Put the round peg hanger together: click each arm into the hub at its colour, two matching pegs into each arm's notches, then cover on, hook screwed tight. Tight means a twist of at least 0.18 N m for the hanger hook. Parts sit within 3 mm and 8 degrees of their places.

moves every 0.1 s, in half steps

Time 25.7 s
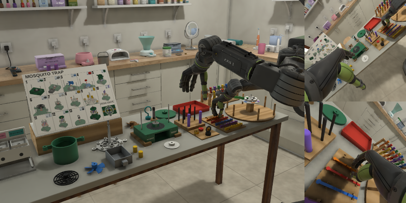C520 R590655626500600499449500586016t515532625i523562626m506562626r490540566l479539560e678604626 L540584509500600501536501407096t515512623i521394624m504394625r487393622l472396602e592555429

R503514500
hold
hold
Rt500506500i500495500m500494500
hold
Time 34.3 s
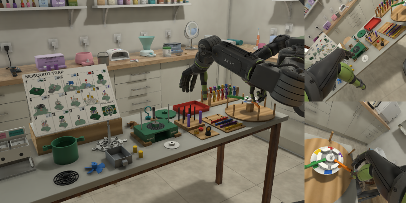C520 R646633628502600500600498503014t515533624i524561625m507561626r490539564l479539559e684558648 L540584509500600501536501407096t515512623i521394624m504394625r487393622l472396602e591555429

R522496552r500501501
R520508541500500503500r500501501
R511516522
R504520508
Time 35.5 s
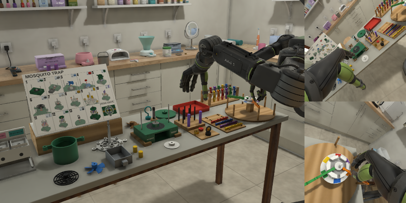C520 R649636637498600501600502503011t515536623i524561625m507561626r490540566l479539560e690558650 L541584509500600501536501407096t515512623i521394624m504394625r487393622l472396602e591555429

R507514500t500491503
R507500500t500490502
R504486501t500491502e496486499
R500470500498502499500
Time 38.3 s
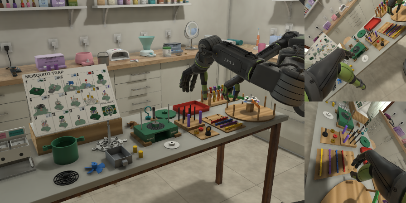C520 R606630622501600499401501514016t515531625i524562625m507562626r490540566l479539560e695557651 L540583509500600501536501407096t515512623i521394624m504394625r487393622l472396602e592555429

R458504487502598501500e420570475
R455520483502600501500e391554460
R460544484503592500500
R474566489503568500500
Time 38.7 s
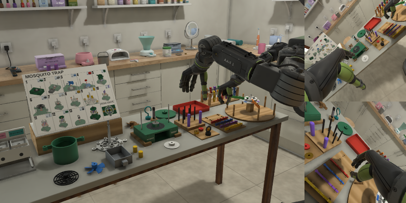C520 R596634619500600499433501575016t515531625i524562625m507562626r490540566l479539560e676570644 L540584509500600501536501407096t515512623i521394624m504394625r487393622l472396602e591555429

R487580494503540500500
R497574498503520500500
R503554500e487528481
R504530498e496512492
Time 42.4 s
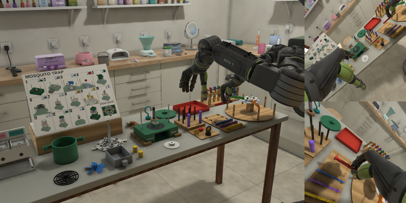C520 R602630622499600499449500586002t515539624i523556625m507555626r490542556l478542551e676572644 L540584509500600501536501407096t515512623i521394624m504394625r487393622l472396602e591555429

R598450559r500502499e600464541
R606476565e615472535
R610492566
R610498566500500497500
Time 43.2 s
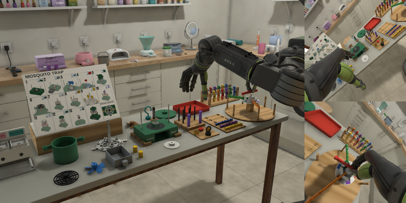C520 R648626651500600500449500586002t515539624i523556625m507555626r490543556l478542551e730561649 L540584509500600501536501407096t515512623i521394624m504394625r487393622l472396602e591555429

R604506564
R590512553
R570518540
R542524524
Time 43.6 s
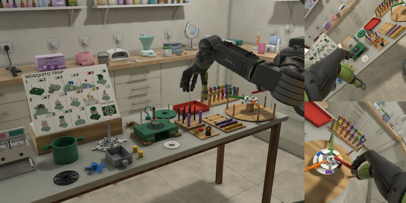C520 R665629661500600499449500586002t515539624i523556625m507555626r490543556l478542551e751559640 L541583509500600501536501407096t515512623i521394624m504394625r487393622l472396602e592555429

R515524510
R500514503
hold
R500500500
hold
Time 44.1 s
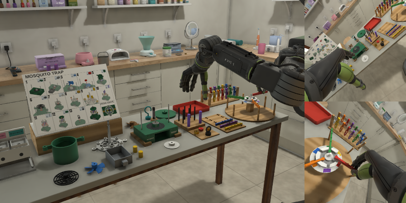C520 R666632662500600499449501586002t515539624i523556625m507555626r490543556l478542551e752559639 L541583509500600501536501407096t515512623i521394624m504394625r487393622l472396602e592555429

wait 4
R499500502
hold
R499498502
hold
hold
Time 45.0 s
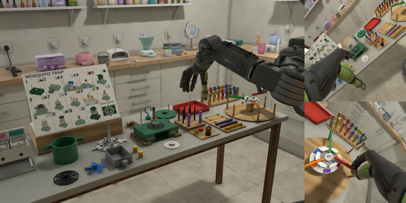C520 R665632662500600499449501586002t515539624i523556625m507555626r490543556l478542551e751559639 L541583509500600501536501407096t515512623i521394624m504394625r487393622l472396602e591555429

R500500500
R500502500502500501500
R502506501503498502500
R503508500503496502500
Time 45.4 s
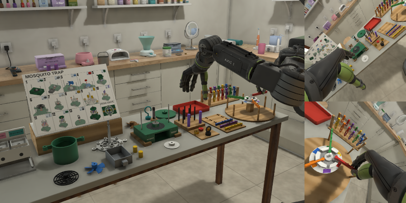C520 R665633662499600501449499586002t515539624i523556625m507555626r490543556l478542551e752560639 L541583509500600501536501407096t515512623i521394624m504394625r487393622l472396602e591555429

R503508500502496501500
R500510500502498501500
R500510500
R500510500
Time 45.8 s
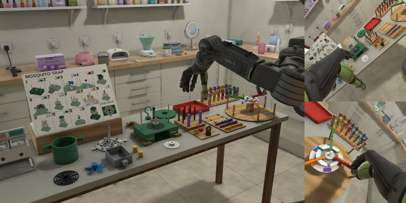C520 R665635662499600502447497585002t515539624i523556625m507555626r490543556l478542551e752560639 L541583509500600501536501407096t515512623i521394624m504394625r487393622l472396602e591555429

R500508500
R500510500
R500510500
R502510501
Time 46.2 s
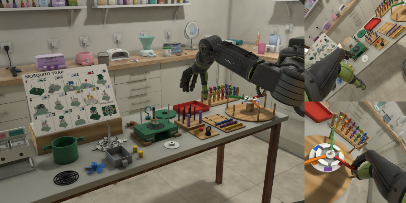C520 R665638662498600502447498585002t515539624i523556625m507555626r490543556l478542551e751561639 L541583509500600501536501407096t515512623i521394624m504394625r487393622l472396602e591555429

R502508501
R500506500
R500498500
hold
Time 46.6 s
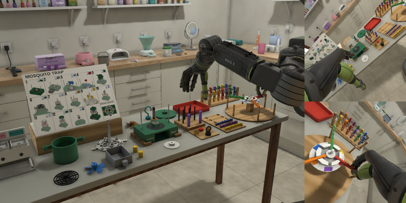C520 R665638662498600502447497585002t515539624i523555625m507555625r490543556l478542551e751561639 L541583509500600501536501407096t515512623i521394624m504394625r487393622l472396602e591555429

hold
R502500501
Rt500512496i500496499m499493497
hold
Rt500510497m499494498
Rt500504499i499498499m500497499
Rt500499500i499501500m500501500
Rt500497500i499503500m500503500
Rt500496500i500505500m500505500
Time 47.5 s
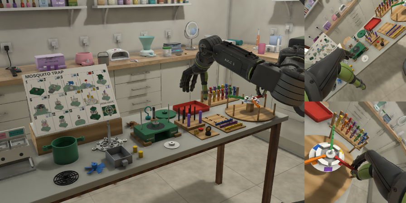C520 R665638662498600502447498585006t515536625i523558625m507557626r490543556l478542551e751561639 L541583509500600501536501407096t515512623i521394624m504394625r487393622l472396602e592555429

Rt500496500
Ri500502500m500504500r500498502l500499502
Rm500502499r500499504l500499503
R500498500t500499500r500498507l501498506
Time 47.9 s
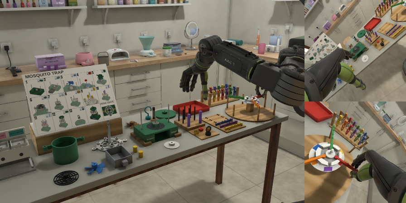C520 R665638662499600502447498585013t515533625i523561625m507562625r490542559l478541553e751561639 L541583509500600501536501407096t515512623i521394624m504394625r487393622l472396602e591555429

R500488500l500500504
R498476499r500500504l500500502
R487472498499498502500m499499500r500500502l500500502
R467474494497498500500r500500502
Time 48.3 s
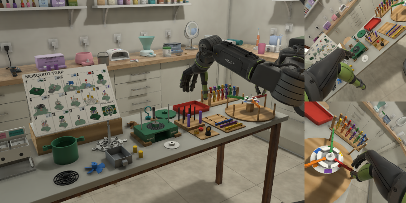C520 R663634662498600501447498585013t515533625i523561625m506561625r490541564l478540557e751560639 L541583509500600501536501407096t515512623i521394624m504394625r487393622l472396602e591555429

R453486491
R447498492496500499500r500500502l500500501
R459510496r500499501l500500501
R481518499
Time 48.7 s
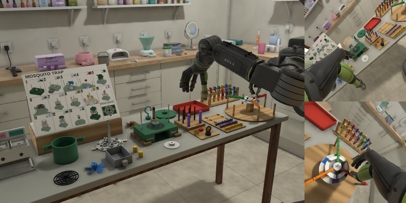C520 R654634660499600499447500585013t515533625i523561625m506561625r490540566l478540559e742562644 L540584509500600501536501407096t515512623i521394624m504394625r487393622l472396602e592555429

R496520499
R503520500
R504526501l501499501
R504530501t502500500
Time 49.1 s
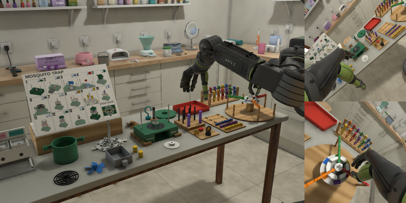C520 R653635660498600500447499585013t513533624i523561625m506561625r490540566l479539559e741563645 L541583508500600501536501407096t515512623i521394624m504394625r487393622l472396602e591555429

hold
hold
R505530503t504499501
hold
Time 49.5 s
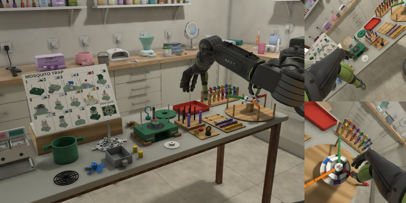C520 R653635660498600499446500584014t513532624i523561625m506561625r490540566l479539560e741563645 L541583509500600501536501407096t515512623i521394624m504394625r487393622l472396602e591555429

hold
R504514501t505499501i500501500m500501500
R504498501
R501482498
R495468494
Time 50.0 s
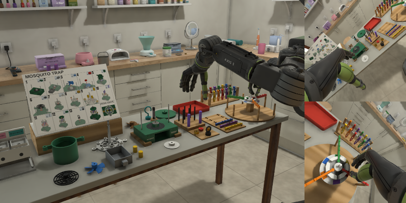C520 R653634660499600499447501585015t518531625i523561625m506562625r490540566l479539560e741563644 L540583510500600501536501407096t515512623i521394624m504394625r487393622l472396602e591555429

R479470478t498500500e476490510
R457480457
R432490437501502498500
R415496423t499500500
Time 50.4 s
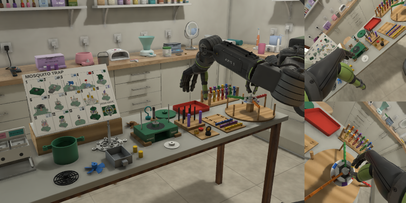C520 R645629652499600499447500585016t516531625i523562625m506562625r490540566l479539560e732563648 L541583509500600501536501407096t515512623i521394624m504394625r487393622l472396602e591555429

R406500414e373524523
R405498413e363522511
R406498414e362522498
R407500413500502500500e359522484
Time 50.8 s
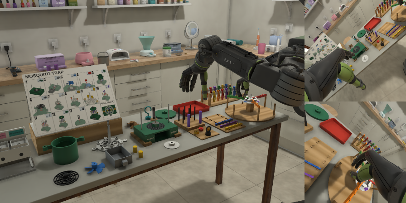C520 R624629633499600500448500585016t515531625i523562625m506562625r490540566l479539560e703568651 L540583509500600501536501407096t515512623i521394624m504394625r487393622l472396602e591555429

R410506412
R411514415
R424532427
R440552443502500501500e420536454
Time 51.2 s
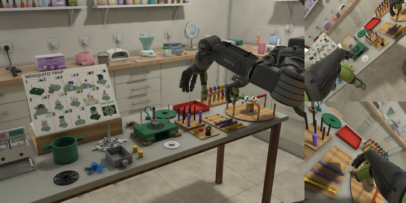C520 R605633615500600499449500586016t515531625i523562625m506562625r490540566l479539560e677575643 L540584509500600501536501407096t515512623i521394624m504394625r487393622l472396602e591555429

R464570465e449536462
R482576480
R496564492500500500500
R501542498
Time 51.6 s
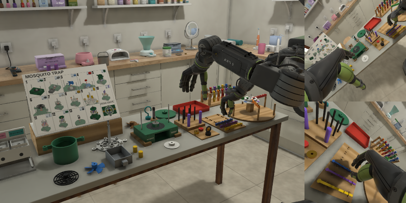C520 R599648609500600500449500586016t515531625i523562625m506562625r490540566l479539560e670583636 L540584509500600501536501407096t515512623i521394624m504394625r487393622l472396602e591555429

R503520500
hold
hold
hold
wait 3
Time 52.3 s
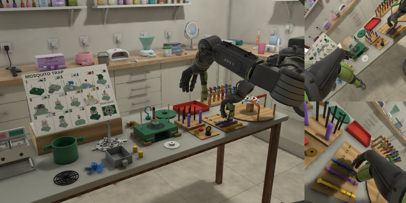C520 R599651609500600500449500586016t515531625i523562625m506562625r490540566l479539560e670585636 L540584509500600501536501407096t515512623i521394624m504394625r487393622l472396602e591555429

R504498501
hold
hold
hold
R502508501499500502500
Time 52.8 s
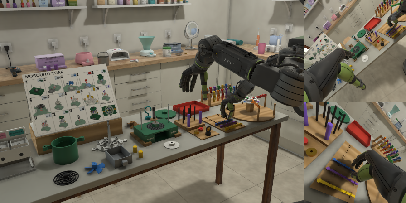C520 R599651609500600500449500586016t515531625i523562625m506562625r490540566l479539560e670585636 L540584509500600501536501407096t515512623i521394624m504394625r487393622l472396602e591555429

R500520503
R503526502
R502524501
hold
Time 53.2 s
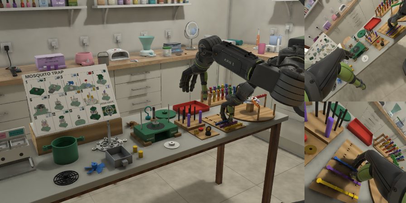C520 R599656610500600500449500586016t515531625i523562625m506562625r490540566l479539560e671587635 L540584509500600501536501407096t515512623i521394624m504394625r487393622l472396602e591555429

R503502500
hold
Rt500506500i500496500m500496500
hold
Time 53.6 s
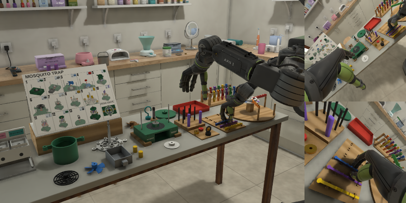C520 R599657610499600500449500586014t515532625i523561625m506561625r490540566l479539560e671588635 L540584509500600501536501407096t515512623i521394624m504394625r487393622l472396602e591555429

Rt500506500i500496500m500496500
Rt500506500i500495500m500495500
Rt500505500
Rt500503500i500499500m501500500
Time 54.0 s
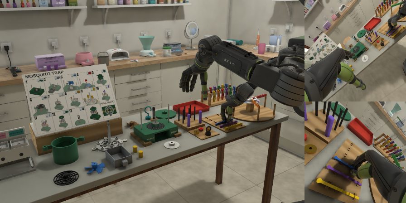C520 R599657610499600500449500586004t515538625i524556626m506556626r490540566l479539560e671588635 L540584509500600501536501407096t515512623i521394624m504394625r487393622l472396602e591555429

Rt500505498i500498499m500498499
Rt501510496i499496498m500496498r500500498l500500498
Rt501512495i499494498m499494497r500500497l501500497
Rr500500497
Rt501512496i499493498m500493497r500500497l501501497
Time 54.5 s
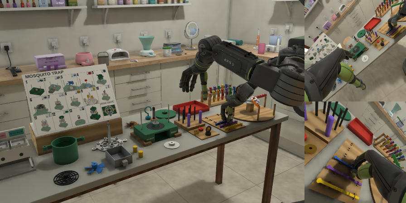C520 R599657610499600500449500586002t516540624i524556626m506556625r490540563l479539557e671588635 L540584509500600501536501407096t515512623i521394624m504394625r487393622l472396602e591555429

Rr500500497
Rr500500497l500500498
Rm499494497r500500497l500500498
hold
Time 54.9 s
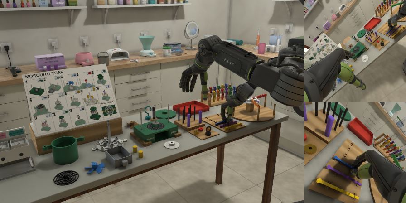C520 R599657610499600500449500586002t516539624i524556626m507556625r490540560l479539554e671588635 L540584509500600501536501407096t515512623i521394624m504394625r487393622l472396602e591555429

R502490501r500501498l500501498e496492502
R502478501e494484505
R503454500e496474512
R503424500498498499500r499501498l500501499e500462517
